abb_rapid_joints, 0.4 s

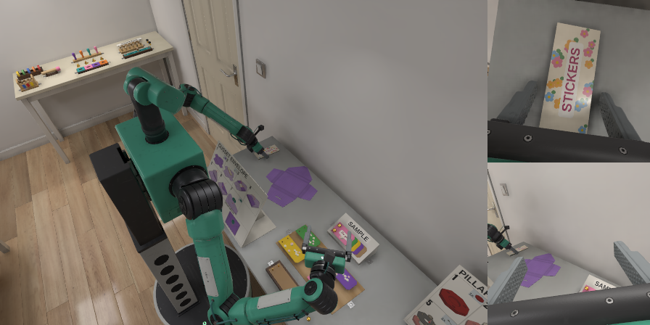R joints -15 30 65 117 116 -85 126, 366 -523 378, 76 64 -7, 64 -76 11, 110. L joints 67 44 -103 99 -146 52 74, 620 221 15, 50 -5 -86, -10 -100 0, 78. Torso joints 725. Base. Camera -78 -850 1234, 33 62 -71, 84 -53 -8
T_ROB_R: MoveAbsJ [-14.7,29.9,64.6,117.1,116.0,-84.9,126.4], vmax, fine, tool0;
T_ROB_R: g_MoveTo 110.0;
T_ROB_L: MoveAbsJ [66.6,44.4,-103.2,99.2,-145.8,51.5,74.1], vmax, fine, tool0;
T_ROB_L: g_MoveTo 77.9;
Set_torso [725.4];
Set_base [0.0,0.0,0.0];

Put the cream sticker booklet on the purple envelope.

T_ROB_R: MoveAbsJ [-14.7,29.9,64.7,117.1,116.1,-84.9,126.5], vmax, fine, tool0;
T_ROB_L: MoveAbsJ [66.7,44.6,-103.2,99.5,-145.6,51.7,74.0], vmax, fine, tool0;
T_ROB_L: g_MoveTo 72.0;
Set_base [0.2,0.0,0.0];
